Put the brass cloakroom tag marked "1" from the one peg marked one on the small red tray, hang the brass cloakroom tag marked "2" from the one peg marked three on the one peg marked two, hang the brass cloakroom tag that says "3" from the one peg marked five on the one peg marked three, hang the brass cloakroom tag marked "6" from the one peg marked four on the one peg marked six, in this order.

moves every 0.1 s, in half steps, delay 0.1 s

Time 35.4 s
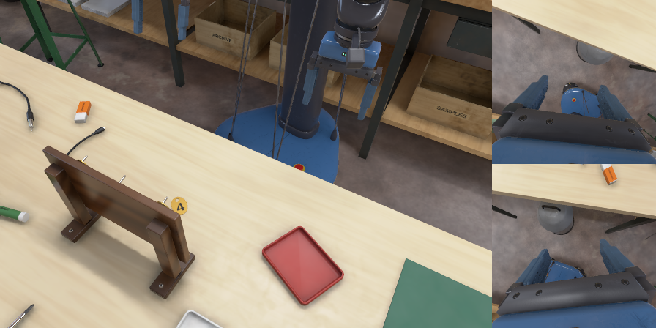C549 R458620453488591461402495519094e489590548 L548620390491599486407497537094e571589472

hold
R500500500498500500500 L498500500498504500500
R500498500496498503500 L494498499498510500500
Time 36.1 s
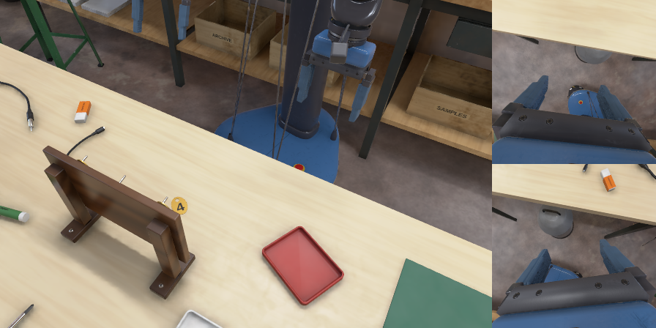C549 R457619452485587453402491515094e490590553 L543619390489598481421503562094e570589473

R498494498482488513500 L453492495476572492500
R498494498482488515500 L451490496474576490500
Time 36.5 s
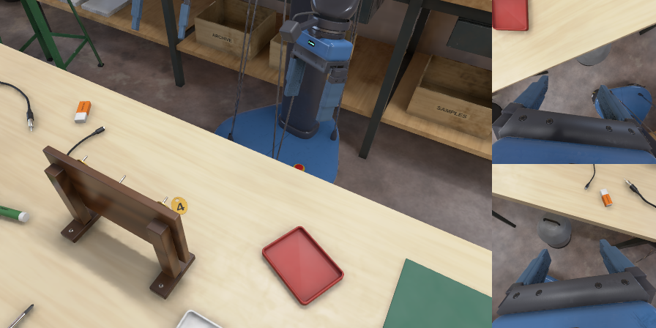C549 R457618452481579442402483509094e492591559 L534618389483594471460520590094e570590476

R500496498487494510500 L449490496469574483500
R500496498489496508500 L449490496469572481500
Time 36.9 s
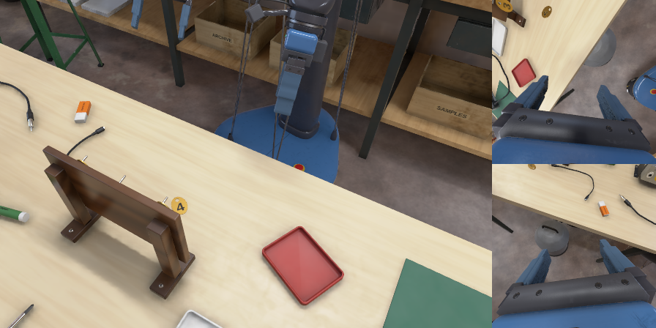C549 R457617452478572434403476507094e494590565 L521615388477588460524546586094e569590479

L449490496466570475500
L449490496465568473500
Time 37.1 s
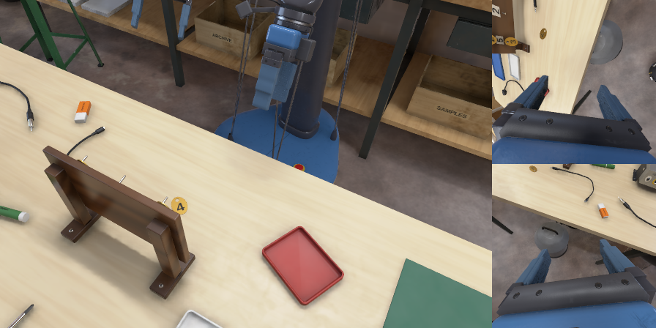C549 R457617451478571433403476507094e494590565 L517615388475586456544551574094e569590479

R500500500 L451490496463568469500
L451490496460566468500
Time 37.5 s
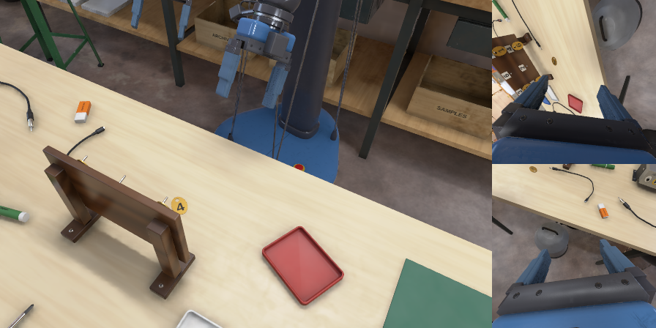C549 R457617451478571433403476507094e494590566 L506613387469578446583550525094e569590480

L451488498462558464500
L455488497462552466500
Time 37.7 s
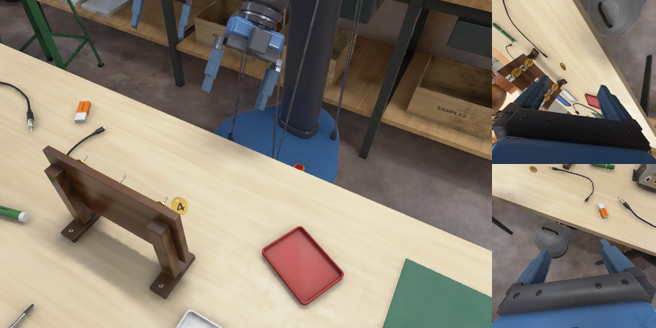C549 R457617451478571433403476507094e494590565 L500612387467574442592539497094e568590481

L461492496467544469500
L467492497471538472500
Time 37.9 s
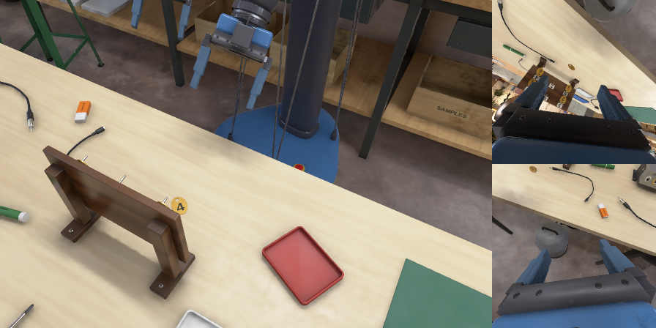C549 R457617451478571433403476507094e494590565 L494610386464570438593522471094e567590480

L473492498476532477500
L480496499481524483500
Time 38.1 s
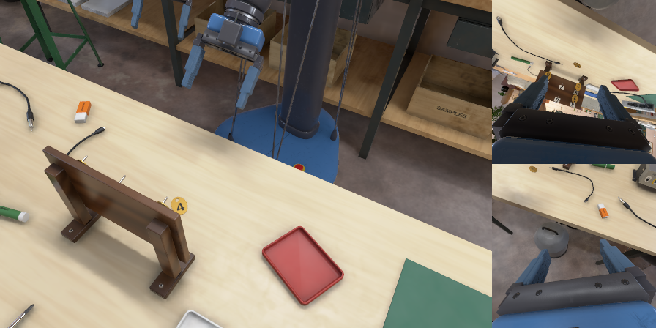C549 R457617451478571433403476507094e494590565 L492610386463567436591512461094e566590480

L484498501486516488500
L490496500491510491500
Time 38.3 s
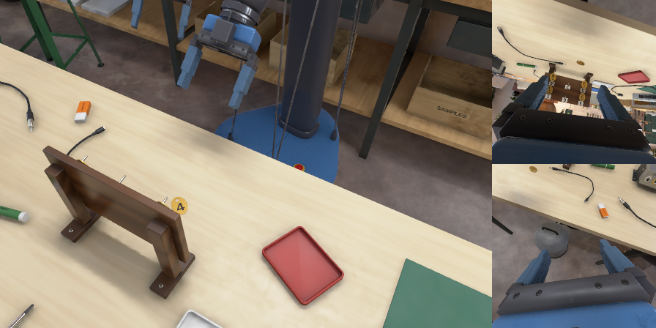C549 R457617451478571433403476507094e494590565 L489609386462565435588504453094e566590480

L496498501495504495500
hold
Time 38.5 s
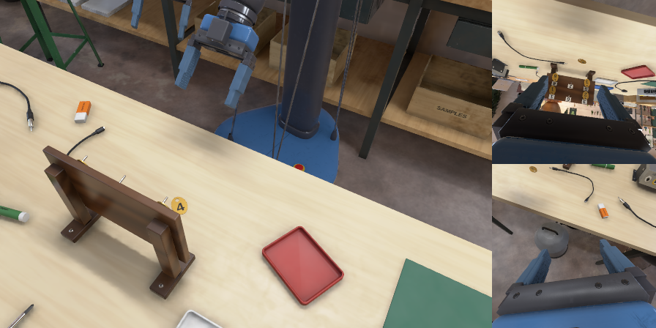C549 R457617451478571433403476507094e494590565 L488609386462564434587500450094e566590480

hold
hold
B503500500
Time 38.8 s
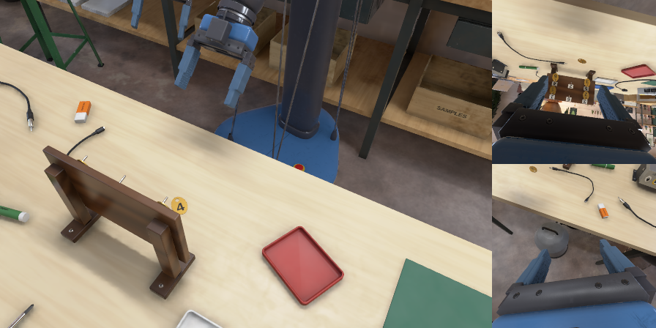C549 R457617451478571433403476507094e494590565 L488609386462564434587500450094e566590480

B510500500
B519500500
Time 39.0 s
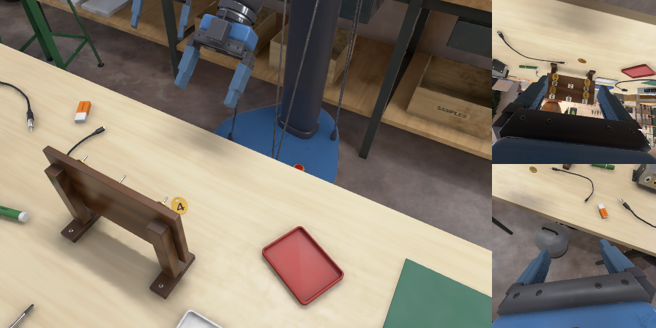C549 R456617451478570433403476507094e493590564 L488609385462564434587500450094e564590479

B525500500
B527500500
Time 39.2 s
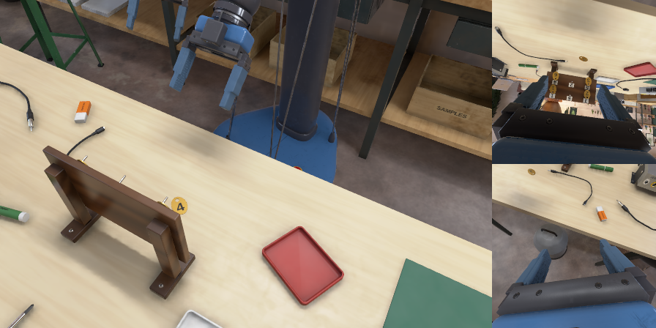C549 R454616448478570433403476507094e492590562 L486608382462564433587500450094e563590477

B524500500
B518500500
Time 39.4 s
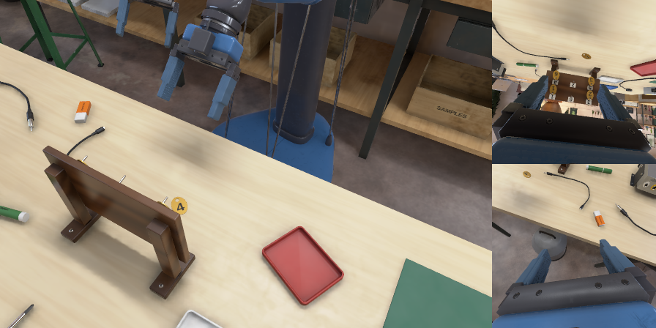C549 R448618441478571433403476507094e486590556 L480610375462565434587500450094e557590470

B509500500
hold
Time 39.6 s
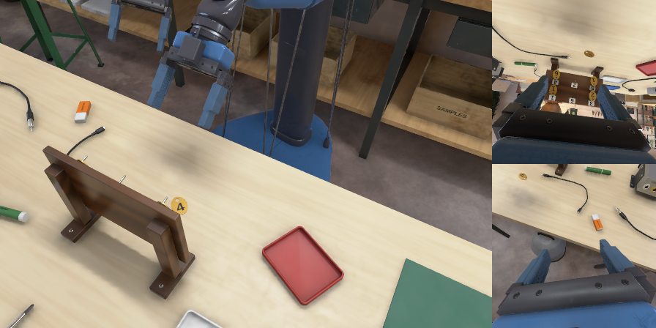C549 R446618439478571433403476507094e484590554 L478610373462565434587500450094e556590468

hold
hold
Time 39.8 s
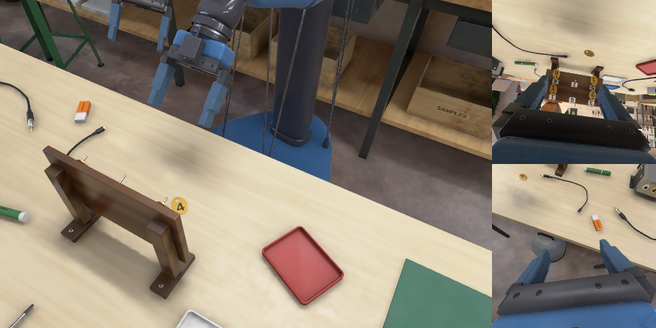C549 R447617440478571433403476507094e485590554 L479609375462564434587500450094e556590469

hold
hold
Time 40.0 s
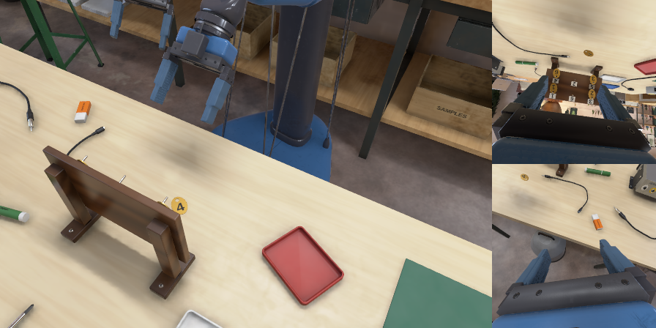C549 R448617440478571433403476507094e485590554 L479609375462564434587500450094e556590469

hold
hold
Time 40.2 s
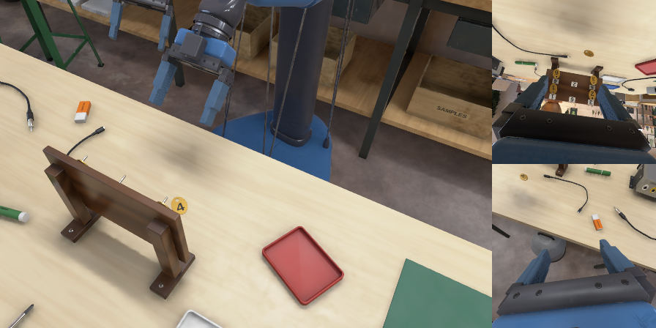C549 R447617440478571433403476507094e485590554 L479609374462565434587500450094e556590469

hold
L493498497500500500460
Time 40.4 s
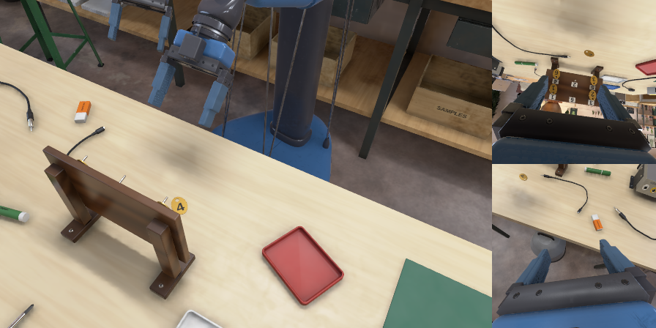C549 R447617440478571433403476507094e485590554 L479609374462564434587500450094e556590469

L477502485500500500460
L455508471498500500460
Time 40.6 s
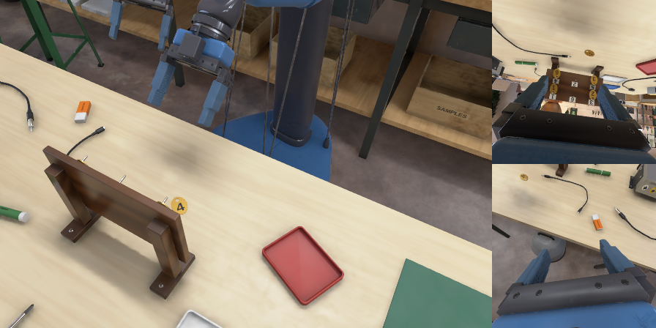C549 R447617440478571433403476507094e485590554 L477609373462564434587500450094e554589467

L439512457
L429514450498500502463
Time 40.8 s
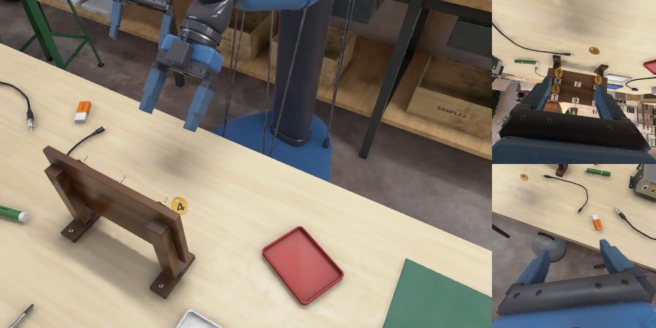C549 R447617440478571433403476507094e485590554 L472610370462564433587500450074e552589465

L425512449
L432510456496502503500
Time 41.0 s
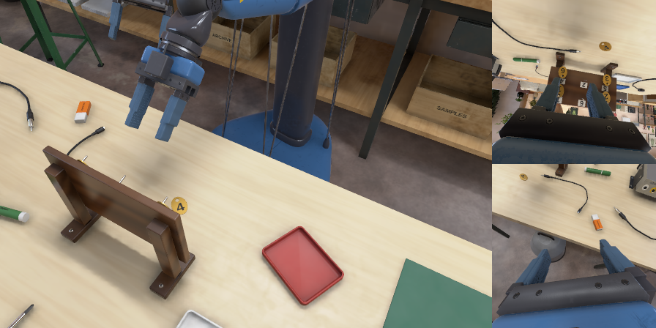C549 R447617440478571433403476507094e485590554 L462613363462563433587500450044e542585456

L441508463
L455506469
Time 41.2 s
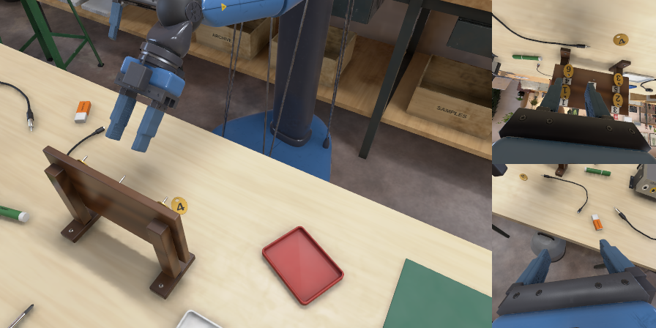C549 R447617440478571433403476507094e485590554 L455614358461562432586500450044e537582452

L468502475
L481502481
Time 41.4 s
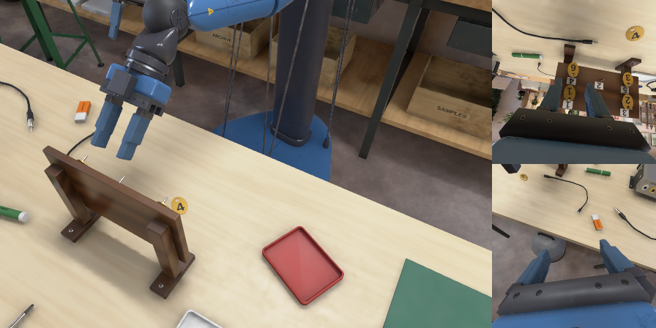C549 R447617440478571433403476507094e485590554 L451614356460562432586500450044e533580449

L487502484
L494500491
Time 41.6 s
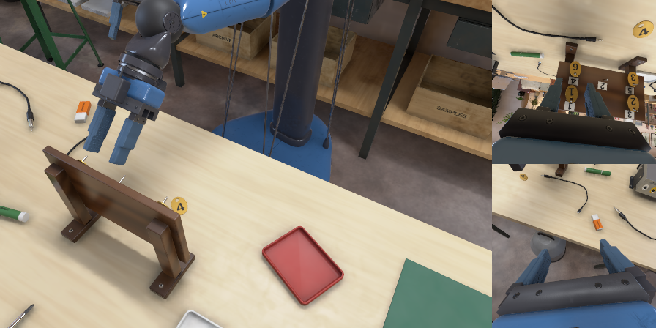C549 R447617440478571433403476507094e485590554 L450614354460562432586500450044e532579448

L499498496
hold
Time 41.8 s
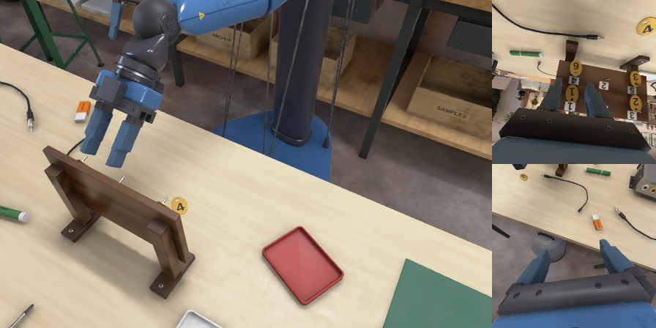C549 R447617440478571433403476507094e485590554 L449614353460562432586500450044e531579447

hold
hold
L495498493
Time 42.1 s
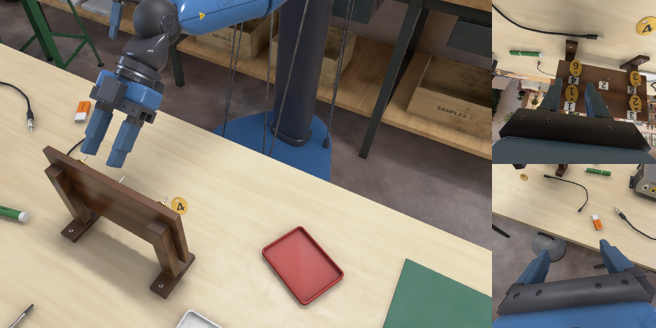C549 R447617440478571433403476507094e485590554 L449614353460562432586500450044e531579447

L492496485
L489496480
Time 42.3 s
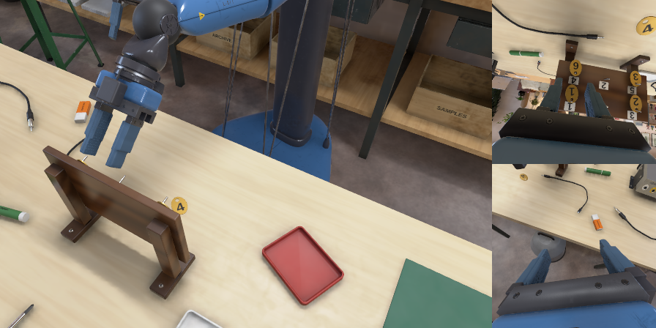C549 R447617440478571433403476507094e485590554 L449614353460562432586500449044e531578446

L489500480
L489498482
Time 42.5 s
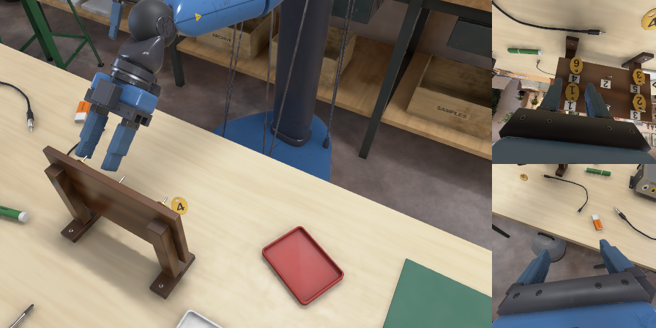C549 R447617440478571433403476507094e485590554 L448614350460562432586500450044e529577445

L492498485
hold
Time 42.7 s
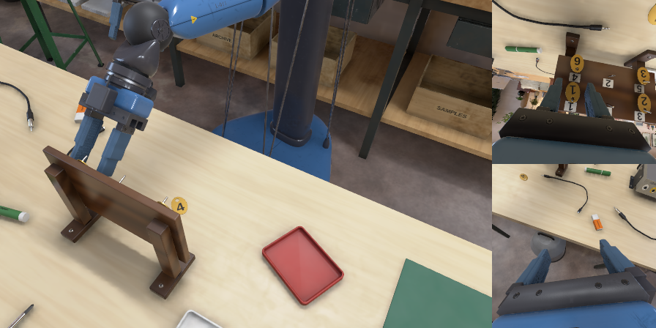C549 R447617440478571433403476507094e485590554 L446614348460562432586500450044e527574442

hold
hold
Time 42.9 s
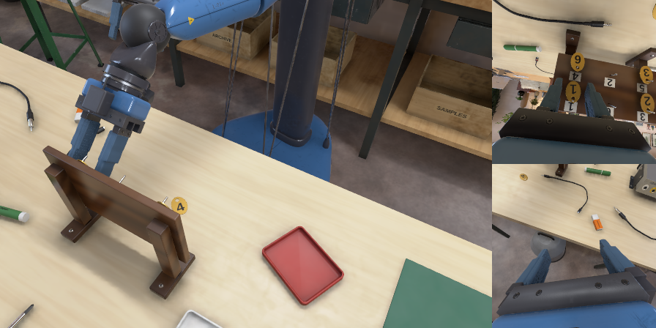C549 R447617440478571433403476507094e485590554 L446614347460562432586500450044e527574442

L500500500498498500479
hold
